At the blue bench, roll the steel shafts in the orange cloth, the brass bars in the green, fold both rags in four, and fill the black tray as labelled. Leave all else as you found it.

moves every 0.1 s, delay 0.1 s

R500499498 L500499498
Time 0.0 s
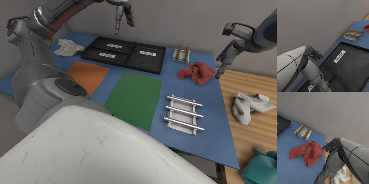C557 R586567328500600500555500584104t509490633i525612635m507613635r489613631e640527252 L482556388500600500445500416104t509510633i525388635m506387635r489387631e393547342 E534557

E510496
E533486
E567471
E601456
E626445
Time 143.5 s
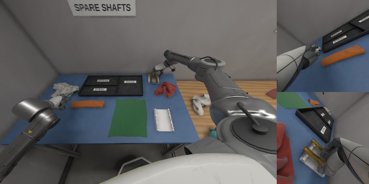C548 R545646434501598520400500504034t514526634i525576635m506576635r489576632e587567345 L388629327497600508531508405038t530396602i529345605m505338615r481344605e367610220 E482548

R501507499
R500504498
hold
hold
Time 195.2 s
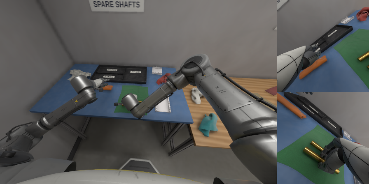C548 R487653350500600500506500600013t516535634i525563636m507563636r489565631e562556330 L436629364501600508492508401038t530396602i529345605m505338615r481344605e375610274 E505548

Rt501513496i499494498m499498498r500501500
Rt500501499i500504499m500505499r500506500
Rt499495500i500508500m500508500r500506500
Rt499494500i500508500m500508500r500506500
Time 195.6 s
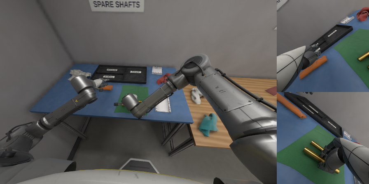C548 R487653350500600500506500600016t516534634i525566635m507567635r488569631e562557330 L436629364501600508492508401038t530396602i529345605m505338615r481344605e375610274 E505548

Rt499494500i500506500m500506500
Rt500498500i500502500m500503500
hold
Ri500499500
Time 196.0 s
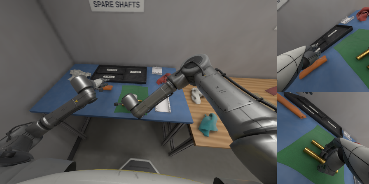C548 R487653350500600500506500600028t515528634i525573635m507573635r488573631e562556330 L436629364501600508492508401038t530396602i529345605m505338615r481344605e375610274 E505548

hold
Rm500500501
hold
Rm500499500
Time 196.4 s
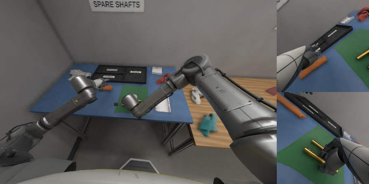C548 R487653350500600500506500600028t515529634i525572635m507573636r488573631e562556330 L436629364501600508492508401038t530396602i529345605m505338615r481344605e375610274 E505548

R501498499
R501496499
R500493499
R500489498
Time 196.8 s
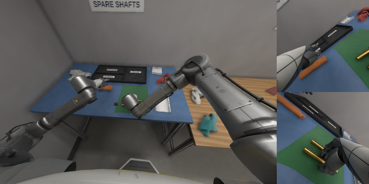C548 R487652350500600500506500600027t515529634i525572635m507573636r488573631e562556330 L436629364501600508492508401038t530396602i529345605m505338615r481344605e375610274 E505548

R502485498
R505483497e504487501
R509483495e508485500
R514485492e511486500
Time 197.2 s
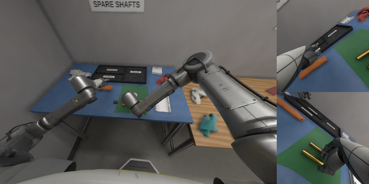C548 R488646350500600500506500600027t515529634i525572635m507572635r488573631e564550331 L436628364501600508492508401038t530396602i529345605m505338615r481344605e375609274 E505548

R520489489501500500500
R527495486
R531495485501501500500
R533497483e526496497
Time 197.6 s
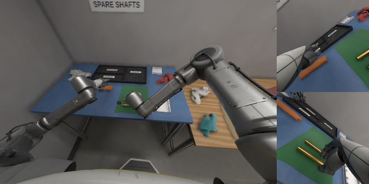C548 R497643346500600501506499600027t515529634i525572635m507572635r488573631e573548330 L436629364501600508492508401038t530396602i529345605m505338615r481344605e375610274 E505548

R531497483501500500500e524495497
R526497486
R521498488
R515499492
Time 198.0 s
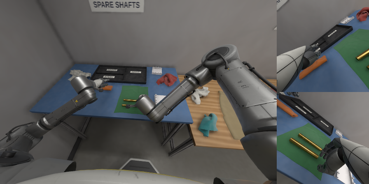C548 R508642340500600503507497600027t515529634i525572635m507572635r488573631e582547328 L436629364501600508492508401038t530396602i529345605m505338615r481344605e375610274 E505548

R510499495
hold
hold
hold
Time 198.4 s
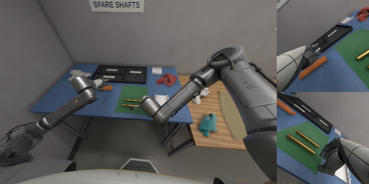C548 R512642339500600503507497600027t515529634i525572635m507572635r488573631e585547328 L436629364501600508492508401038t530396602i529345605m505338615r481344605e375610274 E505548

Lt500501501i500501501
Lt496516515i499508509m500502500r500501502
Lt489551532i497522520m501512509r502510510
Lt483587532i497532524m502536519r504518515
Lt483595515i497531519m502539517r506529520
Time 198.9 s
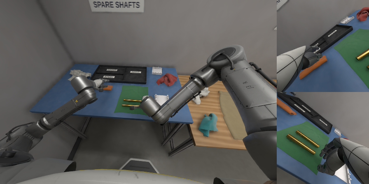C548 R511642339500600502507498600027t515529634i525572635m507572635r488573631e585547328 L436629364501600508492508401057t523427626i527360620m505346621r482350612e375610274 E505548

Lt489566501i498522511m501529510r505532516
Lt495533495m500517503
Li500504502r502512504
Lr501504501
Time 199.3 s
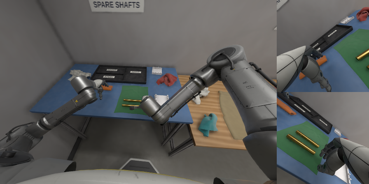C548 R511642339500600502507498600027t515529634i525572635m507572635r488573631e585547328 L436629364501600508492508401104t509507634i525387635m507385635r488384631e375610274 E505548

Rt500499500i500501500m500501500r500501500 Lt500497500i500503500m500504500r500504500
L502500498t501493501i500505500m500507500r500507500
R501500499501500500500 L504501496t502490501i500507500m500509500r500509500
L506502494t502490500i500505499m500510500r500510500
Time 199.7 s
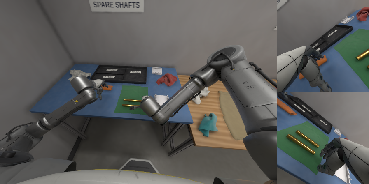C548 R511642339500600502507498600028t515528634i525573635m507573635r488574631e585547328 L436629364501600508492508401097t509506634i525394637m507390635r489390631e375610274 E505548

R501500499 L508503493t502490500m500510500r500510500
R501500499 L510504492499500500500t502490500i500504499m500511500r500511500
R501501499 L511505491t502490500i500507499m500511500r500511500
R501501499 L511505490t502489500i500510500m500511500r500511500
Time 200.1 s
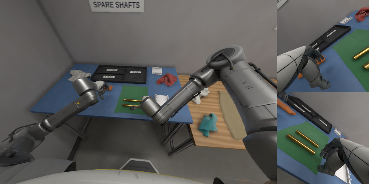C548 R512642339500600503507497600029t515528634i525573635m507573636r488574631e584548328 L439631362501600508492508401074t511493634i524400636m506404635r489403631e376612273 E505548

R501501499 L511506490t502490500i500510500m500511500r500510500
L511506490499500500500t501491500i500511500m500511500r500510500
R500501499 L511506490t501491500i500511500m500511500r500511500
L511505491499500501500t501492500i500511500m500505500r500505500
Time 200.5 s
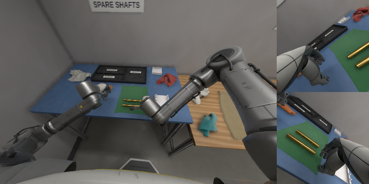C548 R512643339500600503507497600029t515528634i525573635m507573636r488574631e584548328 L443634358501600507492507401045t514479634i524415636m506420635r489419631e379615272 E505548

R501501499 L511506491t500498500i500505500m500505500r500505500
R501501499500501500500 L511505491t500498500i500505500
L511506490499500500500t500496499i500504499m500502499
R501500499 L511505490t500501500i500501500m500501500
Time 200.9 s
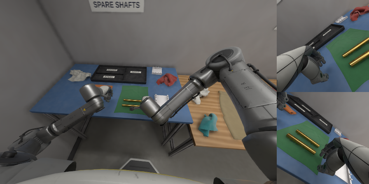C548 R511644339500600503507497600029t515528634i525573635m507573636r488574631e584549328 L447637354500600506492506400032t515474634i524424636m506426635r489425631e382618272 E505548

R501500500 L511505490499500500500t500499500i500501500
R501501500 L511505490t500492498i500505499m500503499
R501501499 L511505491t500499500i500501500m500499500
R501501499 L511506491499500500500m500499500
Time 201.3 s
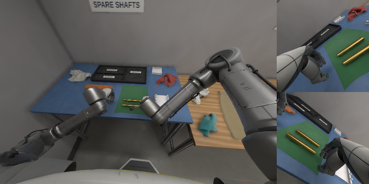C548 R511644339500600503508497600029t515528634i525573635m507573636r488574631e584549328 L451639351500600505492505400028t515471634i524427635m506427635r489425631e384620271 E505548

L511506491
R501501499 L511505490
L511505490
R501501499 L511506490499500500500
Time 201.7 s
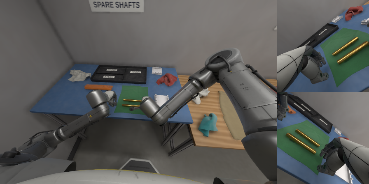C548 R511645339500600503508497600029t515528634i525573635m507573636r488574631e584550328 L456642347500600504492504400029t515472634i524426635m506426635r489425631e387624270 E505548

L510506491
R501502499 L509506492
R501504499e497501501 L508507493
R501506499 L506508495e503503500
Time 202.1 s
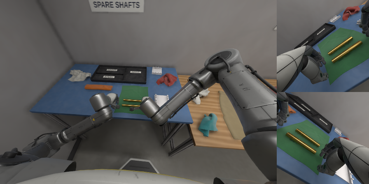C548 R511645339500600503508497600029t515528634i525573635m507573636r488574631e584551328 L459644345500600503492503400029t515472634i524426635m506426635r489425631e389626269 E505548

R501507499 L504509496e501499499
R501508499 L501508498e501497497
R500510499 L501510498
R500509499501500500500 L501510499500500500500
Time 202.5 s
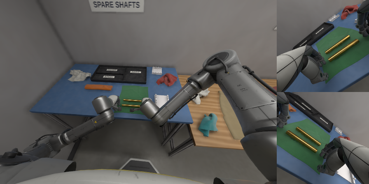C548 R512649339500600503508497600029t515528634i525573635m507573636r488574631e583553328 L461649343500600503493503400029t515472634i524426635m506426635r489425631e390627267 E505548

R501509499 L501510499
R501509499 L500508499
R501507499 L500506499
R501504499 L501504499
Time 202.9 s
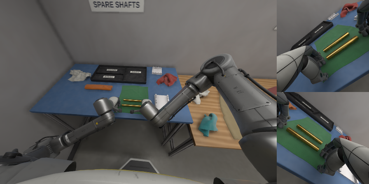C548 R511653340501600504508496600029t515528634i525573635m507573636r488574631e582556328 L461653343500600503493503400029t515472634i524426635m506426635r489425631e390628265 E505548

R501503499 L501502499
hold
Rt500499500
Lt500501501
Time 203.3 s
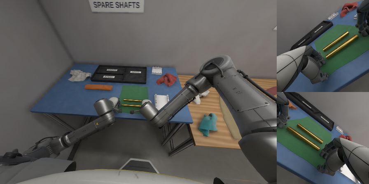C548 R511653340500600503508497600029t515528634i525573635m507573636r488574631e582556329 L461653344500600503492503400029t515472634i524426635m506426635r489425631e390628266 E505548

Lt500501501
Rt500501501i500498500m500497500r500498500 Lt500499500i500503500m500502500r500502500
R501502500t500503501i500495500m500495500r500495500 L501502500t501496500i500505500m500504500r500505500
R501502501t501504500m500495500 L501502501t501495500m500504500
R501503503t501505500i500495500m500494500r500495500 L501501503i500505500m500504500r500505500
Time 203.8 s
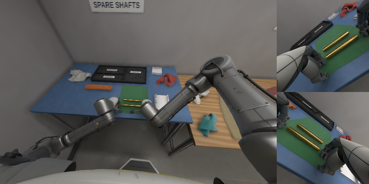C548 R511653340500600503507497600025t515528635i525569635m507569636r488570631e582556329 L461653344500600503492503400025t515471634i524431635m506430635r489430631e390628267 E505548

R501503504t501506500i500495500m500494500r500495500 L501501504t501494500i500505500m500504500r500505500
R502503505t500502500i500495500m500494500r500495500 L501502505t501494500i500505500m500504500r500505500
R502503506i500495500m500494500r500495500 L501501505t501493499i500505500m500505500r500505500
R502503506t501504499i500495500m500494500r500495500 L501502505t501496499i500505500m500505500r500505500
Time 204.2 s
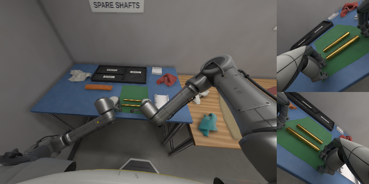C548 R511653342500600503507497600022t514524635i525563635m507562636r488564631e583556329 L461653346500600503493503400017t515469635i525436636m506435635r489436631e391628268 E505548

R502503506i500495500m500494500r500495500 L501502505i500505500m500505500r500505500
R502503505i500495500m500494500r500495500 L501501505i500506500m500505500r500505500
R502502505i500494500m500494500r500495500 L501501504i500506500m500505500r500505500
R502502504i500494500m500495500r500495500 L501501503i500506499m500505500r500505500
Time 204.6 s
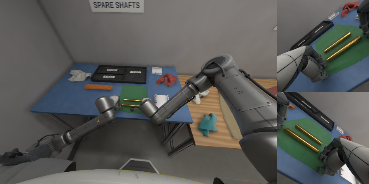C548 R512653344500600503508497600015t514524635i525557636m507554636r488558631e583556329 L461653348500600503493503400011t515469635i525443636m506441635r489442631e391627269 E505548

Ri499494499m500497499r500495500 L501501502i500506499m500505500r500505500
R501502501t502520496i498493497m500496498r500495500 Lm500505500r500505500
Rt504535489i496486493m499492495 Lm500505500
R501502500t506544481i495482490m499489494 Lt502484496i498505498m500503498
